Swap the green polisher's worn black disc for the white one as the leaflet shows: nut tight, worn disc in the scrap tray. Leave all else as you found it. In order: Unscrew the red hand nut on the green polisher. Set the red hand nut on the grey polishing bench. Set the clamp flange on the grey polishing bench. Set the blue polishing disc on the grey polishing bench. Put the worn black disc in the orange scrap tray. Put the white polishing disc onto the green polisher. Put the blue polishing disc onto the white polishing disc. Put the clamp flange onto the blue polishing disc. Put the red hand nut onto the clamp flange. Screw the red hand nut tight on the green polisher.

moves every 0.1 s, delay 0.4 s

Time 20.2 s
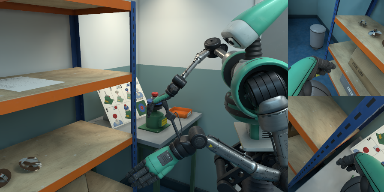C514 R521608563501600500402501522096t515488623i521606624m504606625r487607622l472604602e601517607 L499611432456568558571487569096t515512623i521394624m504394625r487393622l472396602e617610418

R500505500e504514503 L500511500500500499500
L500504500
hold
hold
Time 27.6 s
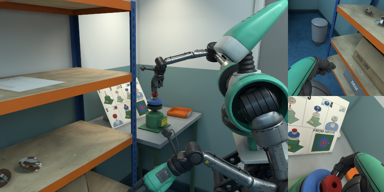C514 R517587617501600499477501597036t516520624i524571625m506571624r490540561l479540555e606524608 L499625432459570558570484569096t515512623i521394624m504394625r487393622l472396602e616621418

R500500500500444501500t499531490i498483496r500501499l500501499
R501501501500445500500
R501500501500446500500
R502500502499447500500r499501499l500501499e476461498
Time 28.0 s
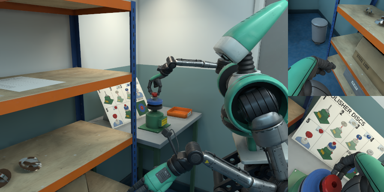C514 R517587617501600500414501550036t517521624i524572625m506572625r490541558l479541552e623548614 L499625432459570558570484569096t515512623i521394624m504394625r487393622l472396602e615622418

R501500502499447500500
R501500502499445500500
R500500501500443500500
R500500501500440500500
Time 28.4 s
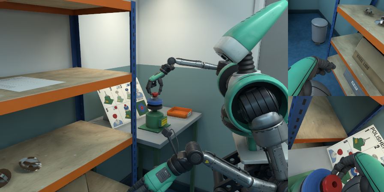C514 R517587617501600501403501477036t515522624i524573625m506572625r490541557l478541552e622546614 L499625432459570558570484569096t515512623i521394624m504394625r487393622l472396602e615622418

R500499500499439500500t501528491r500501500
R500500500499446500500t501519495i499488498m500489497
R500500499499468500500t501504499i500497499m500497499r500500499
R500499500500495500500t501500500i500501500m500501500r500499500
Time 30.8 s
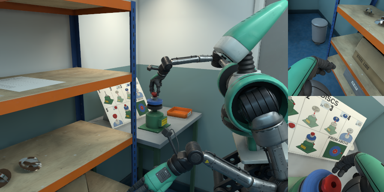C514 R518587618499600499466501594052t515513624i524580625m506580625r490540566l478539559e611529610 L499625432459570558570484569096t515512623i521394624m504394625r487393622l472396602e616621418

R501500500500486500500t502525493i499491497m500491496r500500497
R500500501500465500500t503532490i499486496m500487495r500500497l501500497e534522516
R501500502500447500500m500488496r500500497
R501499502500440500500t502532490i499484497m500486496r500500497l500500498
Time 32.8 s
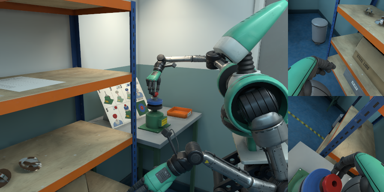C514 R517587618500600500454500411036t515523624i524574625m506574625r490542556l478542551e602534610 L499625432459570558570484569096t515512623i521394624m504394625r487393622l472396602e615622418

Rt503531490i498483496
Rm500485495
Rt502519495i499490498m500491497
R501500500500501500500t500503500i500498500m500498500
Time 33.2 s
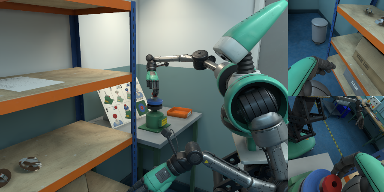C514 R517587617500600500511500401036t515522624i524573625m506573625r490542556l478542551e583534604 L499625432459570558570484569096t515512623i521394624m504394625r487393622l472396602e615622418

R501500500500510500500t500499500i500501500m500501500
R501500501501532500500t500499500i500502500m500502500
R501500501501551500500t500499500i500502500m500502500
R502500501500559500500t500498500i500502500m500502500
R501500501500560501500t500493500i500506500m500506500r500498502l500499502
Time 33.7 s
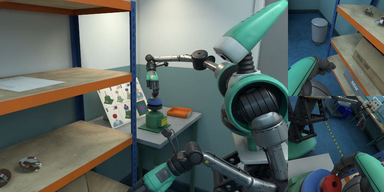C514 R517587617500600500512500401038t515521624i524573625m506573625r490543556l478542551e583534604 L499625432459570558570484569096t515512623i521394624m504394625r487393622l472396602e615622418

R500500500500558501500t500494500i500506500m500506500r500499504l501498503
R499499499500556501500t501496500i499505500r500498506l501498506
R499499498500554501500t501499500i499500500m501500500r500499503l500500504
R498499498500553501500i500498500m501498500r500500502l500500503
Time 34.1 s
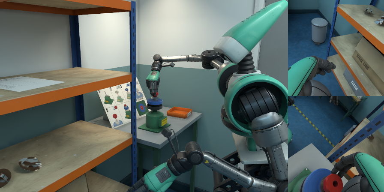C514 R518587618501600501456501410043t514519624i524576626m506577625r490543556l478542551e601534610 L499625432459570558570484569096t515512623i521394624m504394625r487393622l472396602e615622418

R498499499500554501500m500497500r500500502l500500502
R499499500501555501500t500501500
R499499500501556501500i500499500r500500502
R500499500501556500500r500500502l500500501
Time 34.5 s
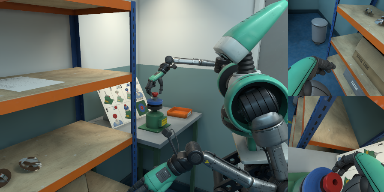C514 R518587618502600500405502467054t515513624i523583626m506582625r490541562l479540556e621545614 L499625432459570558570484569096t515512623i521394624m504394625r487393622l472396602e615622418

R500499500501557500500e474439493
R500499500501559500500
R499499499501560500500r500499501l501499501
R499500500501561500500
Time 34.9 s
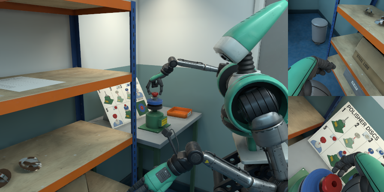C514 R517587617500600499409501541051t515514624i524580626m506580625r490541564l478540558e624551614 L499625432459570558570484569096t515512623i521394624m504394625r487393622l472396602e615622418

R498500499500548500500t500505500i500494500m500494500
R499500499500525499500t500511500i500489500m500489500
Rt500505500i500498500m500498500l500500499
R502499501500499500500t501514498i499495499m500496499r500501498l500500498
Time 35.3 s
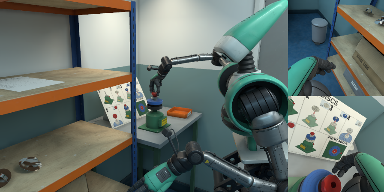C514 R518587618500600500466500594051t515514624i524580626m506580625r490541565l478539559e610527609 L499625432459570558570484569096t515512623i521394624m504394625r487393622l472396602e616621418

R501499501500486500500t502525493i499491497m500491496r500500497l500500497
R501500501500464500500t502532490i499487496m500487495r500500497l501500497
R501499502499447500500i499488497r500500497
R501499502499440500500t502533490i498485497m500486496r500500497l501501497
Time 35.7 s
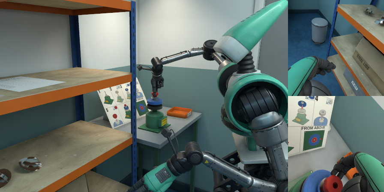C514 R517587617500600500509500600040t515518625i524573626m506573626r490540566l479539560e598520604 L499625432459570558570484569096t515512623i521394624m504394625r487393622l472396602e616621418

R501499502500440500500r500500497e547564518
R500500501500441501500r500500497l500500498
R500500501500442501500t499532489r500501497l500500498
R500500501500443501500
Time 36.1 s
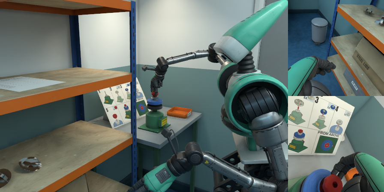C514 R517587617501600499468501595036t517521624i524572625m506572624r490540562l479539556e609526609 L499625432459570558570484569096t515512623i521394624m504394625r487393622l472396602e616621418

R500500501500444500500t498530490l500501498
R501500501500445500500r499501498
R501500502500446500500
R501500502499446501500t498528491r499501499l500501499
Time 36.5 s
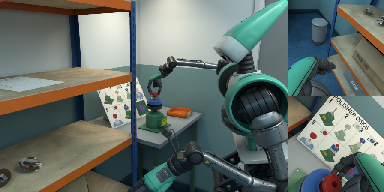C514 R517587617501600499410501543036t518522624i523572625m506572625r490540559l479539553e624549614 L499625432459570558570484569096t515512623i521394624m504394625r487393622l472396602e616621418

R501500502499446501500
R500500502499444501500
R500500502500441500500
R500499501500439500500t501527492i499484496r500501499
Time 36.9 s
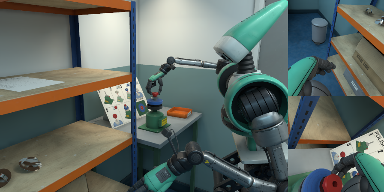C514 R517587617501600501405502469036t517522624i524573625m506573625r490541557l479540551e621544613 L499625432459570558570484569096t515512623i521394624m504394625r487393622l472396602e616621418

R500499501500440500500t501524493i499486497m500486496
R500500500499456500500t500511498i499494499m500493499r500501500
Rt501500500i499501500m499500500r500499500
R501499501500511500500t500499500i499502500m500501500
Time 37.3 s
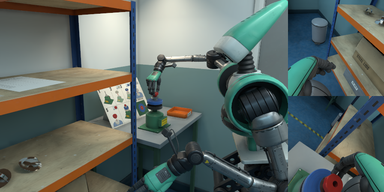C514 R518587617500600500452501412036t515523624i524573625m506574625r490542556l478541551e602533610 L499625432459570558570484569096t515512623i521394624m504394625r487393622l472396602e616621418

R501500501501539500500i500502500m500502500
R501500501501556500500t500499500i500502500m500502500e564507523
R501500501500561500500t500497500i500503500m500503500
R500499501500559501500t500492500i500507500m500506500r500499504l501498502
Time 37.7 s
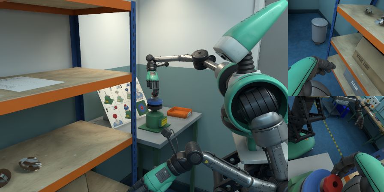C514 R517587617500600499510499400038t515521625i524573625m506574626r490542556l478541551e584534604 L499625432459570558570484569096t515512623i521394624m504394625r487393622l472396602e615621418

R500499500500557501500t500494500m500506500r500499503l500498505
R500499499500556501500i500503500m500503500r500499507l500499504
R499499498500555501500i500499500m500498500l500500503
R498499498500555502500i500497500r500500503
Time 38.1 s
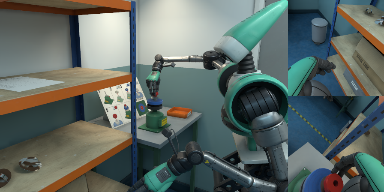C514 R518587618502600501448502415043t515519624i524578626m506578626r490542556l478541551e604536611 L499625432459570558570484569096t515512623i521394624m504394625r487393622l472396602e616621418

R498499499501555501500r500500502l501500502
R499499500501555501500r500500502
R500499500501556500500r500500502l500500502
R500499500501557500500r500500502l500500502
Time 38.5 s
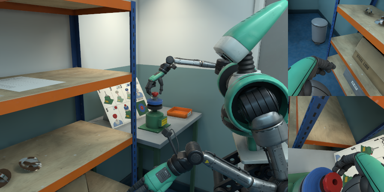C514 R518587618502600500403502475054t515514624i524582626m506582626r490540563l478539555e622547614 L499625432459570558570484569096t515512623i521394624m504394625r487393622l472396602e615621418

R500499500501559499500
R500500500501560499500
R499499499501560500500
R499499499501556500500t500503500i500497500m500497500
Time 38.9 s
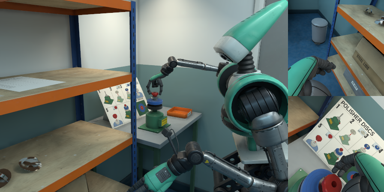C514 R517587618500600499413501549052t515513624i524580626m506580626r490540565l479539557e623549614 L499625432459570558570484569096t515512623i521394624m504394625r487393622l472396602e615621418

R499499499500536499500t500508500i500491500m500491500
R500500499500515499500t500504500i500495500m500495500
R501500500500502499500t501509499i499496499m500496499r500500499
R501500501500495500500t502519496i499494498m500493497r500500497l501500498
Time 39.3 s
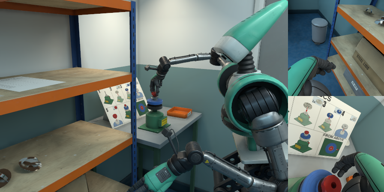C514 R518587618500600499476500597052t515513624i524580626m506580626r490540566l478539559e608527609 L499625432459570558570484569096t515512623i521394624m504394625r487393622l472396602e616621418

R501500501500475500500t503530491i499488497m500488495
R501500501500455500500t503531491i499487497m500488496r500500497l501500497e544530520
R501499502500442500500t502533490i499485497m500486496r500500497
R501499502500440500500r500500497l500500498
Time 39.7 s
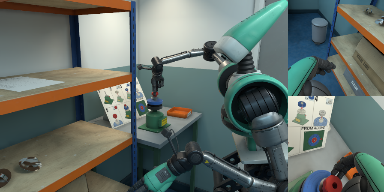C514 R517587617500600500508500600041t515518624i524573625m506573626r490540566l478539559e598521605 L499625432459570558570484569096t515512623i521394624m504394625r487393622l472396602e615621418

R500500501500440500500r500500497l500500498
R500500501500441500500r500500497l500501498
R500500501500442501500
R501500501500444501500t499531490r500501498l500501498
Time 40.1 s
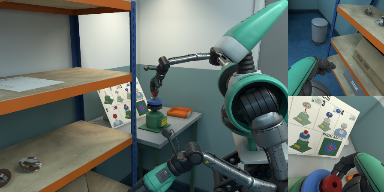C514 R517587617501600500459501591036t517521624i524572625m506571624r490540562l479539556e612531611 L499625432459570558570484569096t515512623i521394624m504394625r487393622l472396602e615621418

R501501501499445501500
R501501501499446500500t499529491r500501498l500501498
R501500502500446500500e477463498
R501500502500446500500
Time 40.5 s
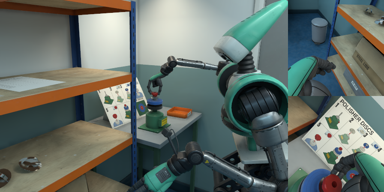C514 R517586617501600500406501533036t517521624i525572625m506571625r490540559l479540553e624551614 L499625432459570558570484569096t515512623i521394624m504394625r487393622l472396602e616621418

R501500502500445500500r499501499
R501500502499442500500
R500500501499440501500
R500500501499439500500t500527491i497483495m500484494r500502499
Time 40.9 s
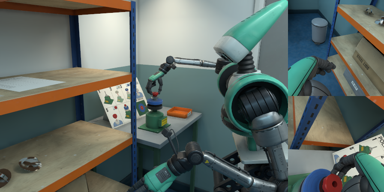C514 R517586617501600500408501461036t516522624i525573625m506573625r490541557l478541551e620543613 L499625432459570558570484569096t515512623i521394624m504394625r487393622l472396602e616621418

R500500500500446500500
R500500500500466500500
Rt502529491i498483496m500484495
hold
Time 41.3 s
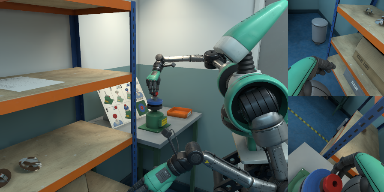C514 R517586617500600500462500408036t515523624i525573625m506573625r490542556l478542551e599534610 L499625432459570558570484569096t515512623i521394624m504394625r487393622l472396602e616621418

hold
Rt502527492i498485496m500485495
R501500501500505500500t501513498i499493499m500493499
R501500501500524500500t500499500i500501500m499500500
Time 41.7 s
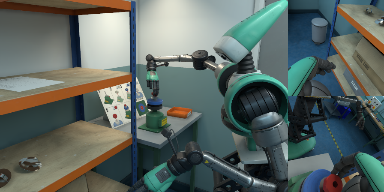C514 R517586617500600500511500401036t514522624i524573625m506573625r490543556l478542551e583534604 L499625432459570558570484569096t515512623i521394624m504394625r487393622l472396602e615621418

R501500501501545500500m500501500
R501500502501558500500t500499500i500502500m500502500
R501500502500561500500t500498500i500501500m500501500
R500500501500559501500t500496500i499503500m500502500
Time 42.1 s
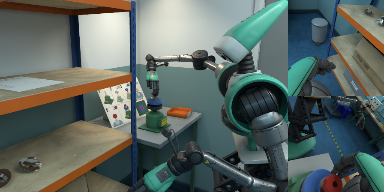C514 R517586617500600500509500400036t514521624i524573625m507573625r490543556l478542551e584534604 L499625432459570558570484569096t515512623i521394624m504394625r487393622l472396602e616621418

R500500500500557501500t501493500i499505500m500504499r500498504l500500503
R500500499500555501500t501495500i499505500m500504499l500499503
R499500498500553502500i499504500m500502500r500498507l501498506
R498499498501553502500i499500500m500499500r500500504l500499503
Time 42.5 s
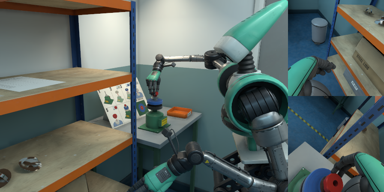C514 R518587618502600501443502418042t514520624i525577625m506577626r490543556l478542551e605535611 L499625432459570558570484569096t515512623i521394624m504394625r487393622l472396602e616621418

R498498499501554501500i500498500r500500502l500500503
R499498500501555500500m500499500r500500502l500500502
R500499500501556500500
R500499500501557500500i500499500r500500502
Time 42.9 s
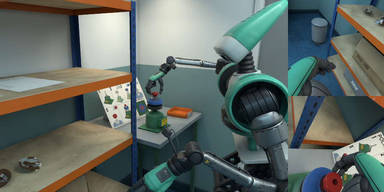C514 R518587618501600500402501480053t515514624i524582625m506581625r490541560l478540555e623548614 L499625432459570558570484569096t515512623i521394624m504394625r487393622l472396602e615621418

R500499500501559500500r500500502l501500501
R499499500501560500500
R499500499500560500500r500499501
R499500499500553500500t500504500i500496500m500496500l500499501
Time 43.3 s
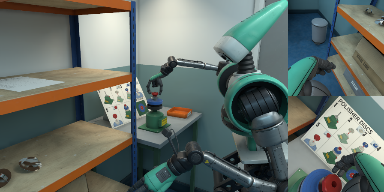C514 R517586618500600499415501553052t515513624i524581625m506580625r490541564l478540558e623547614 L499625432459570558570484569096t515512623i521394624m504394625r487393622l472396602e615621418

R499500499500532499500t500509500i500491500m500491500
R500499499t500502500i500499500m500499500
R501499500500500500500t501510499i500496499m500497499r500500499l500500499
R501499501500491500500t502521495i499492498m500493497r500500497l501500497
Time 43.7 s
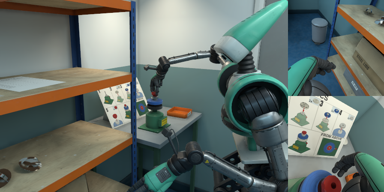C514 R517586618500600500480500598052t515513624i524580625m506580625r490541566l479540559e606523607 L499625432459570558570484569096t515512623i521394624m504394625r487393622l472396602e616621418

R501500501500471500500t503532491i499486497m499486496
R501500502500452500500r500500497l501501497
R501500502500442500500t502532490i499486497m500486496r500500497l501501497e554548524
R501500502500440500500
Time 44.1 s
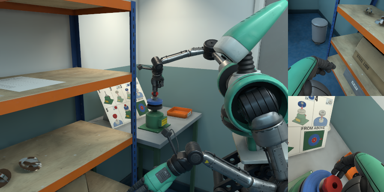C514 R517586617500600500508500600042t515518624i524575625m506575625r490540566l478539560e598519603 L499625432459570558570484569096t515512623i521394624m504394625r487393622l472396602e615621418

R500500502500440500500t500532490i498485497r500500497l500500498
R500500501500441500500l500500498
R500500501500443501500r500501497l500500498
R501501501499444501500
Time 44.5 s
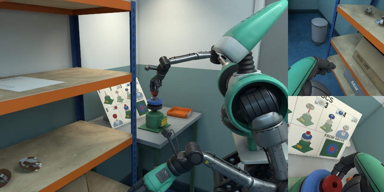C514 R517586617501600500455501589036t517521624i524572625m506572624r490540562l479540556e613529610 L499625432459570558570484569096t515512623i521394624m504394625r487393622l472396602e615621418

R501501501499445500500t499531490l500501498
R501501502500446500500
R501501502500447500500r499501499
R501500502500446501500
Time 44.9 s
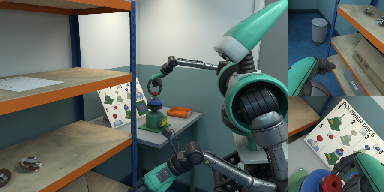C514 R517586617501600500405501530036t517521624i524572625m506572624r490540559l479540553e624551614 L499625432459570558570484569096t515512623i521394624m504394625r487393622l472396602e616621418

R500500502500444500500
R500500502499442500500t501529490i498483496m500484495r500502499l500501500
R500500501499440500500
R500500501499439501500
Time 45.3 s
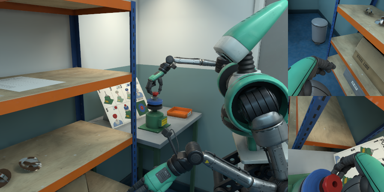C514 R517586617501600500409501458036t516522624i524573625m506573625r490541557l479541551e619540613 L499625432459570558570484569096t515512623i521394624m504394625r487393622l472396602e616621418

R500500500500449500500t501516496i499490498m500491498
R500500500500472500500t500502500i500499500m500499500r500499500
R500500500500502500500t500499500i500501500m500501500
R501500501501532500500i500502500m500502500
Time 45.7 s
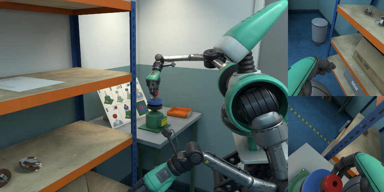C514 R517586617501600500465500406036t515523624i524573625m506574625r490543556l478542551e598532609 L499625432459570558570484569096t515512623i521394624m504394625r487393622l472396602e616621418

R502500501501551499500t500499500i500502500m500502500e558504521
R502500501500559500500t501498500i499502500m500502500
R500500501500560501500t501492500i499506500m500506500r500499502l501498502
R500499500500558501500t500494500i499506500m500506500r500498506l500499503
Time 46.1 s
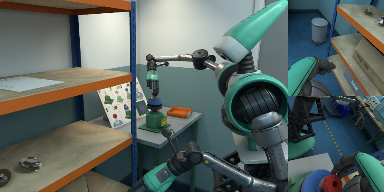C514 R517586617500600500506500400039t515520624i524574626m506575625r490542556l478542551e585533604 L499625432459570558570484569096t515512623i521394624m504394625r487393622l472396602e616621418

R500499499500556501500i500505500r500499506l500499504
R499500499500555501500i500499500m500499500r500500503l500499503
R498499499500555501500m500497500r500500502l501498503
R498499499501555501500r500500502l501499503
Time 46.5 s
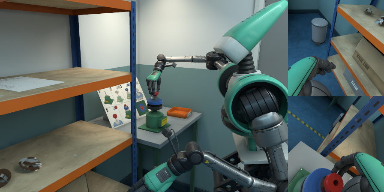C514 R518587618502600501437502423046t515518624i524579626m507579625r490542557l478541552e608536612 L499625432459570558570484569096t515512623i521394624m504394625r487393622l472396602e615622418

R499499499501555501500r500499503
R500499500501556500500r500500502l500500502
R500499500501557500500r500500502
R500499500501558499500l500500501e471441493
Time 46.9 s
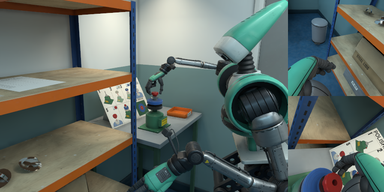C514 R518587618501600499401501488052t515514624i524581626m507582625r490540562l478539556e623550614 L499625432459570558570484569096t515512623i521394624m504394625r487393622l472396602e615622418

R500499500501559499500
R499499500501560500500
R499499500501560500500t500501500i500499500m500499500
R499500499501544499500t500507500i500493500m500493500
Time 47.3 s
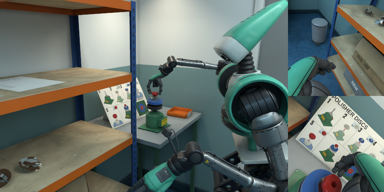C514 R517586617500600499421501561052t515514624i524580626m506580625r490540565l479539559e622545614 L499625432459570558570484569096t515512623i521394624m504394625r487393622l472396602e615622418

Rt500512500i500488500m500488500
Rt500506500i500497500m500497500
R502499501500498500500t502515497i499496498m500496498r500500497l500501498
R501500501500482500500t503527493i499491497m499491496l501500497
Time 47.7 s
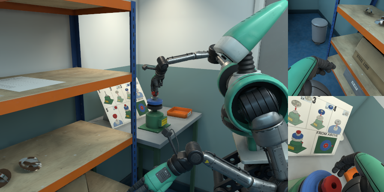C514 R517586618499600500490500600051t515514624i524580626m506580625r490540566l479539559e604524607 L499625432459570558570484569096t515512623i521394624m504394625r487393622l472396602e616621418

R501500502499460500500t502531491i499487497m499488496r500500497l501501497
R501499502499445500500t502533490i499484497m500486496r500500497l501501498
R501500502500440500500m500486496r500500497l501501498
R501500502500440500500t501533489r500500497l500500498
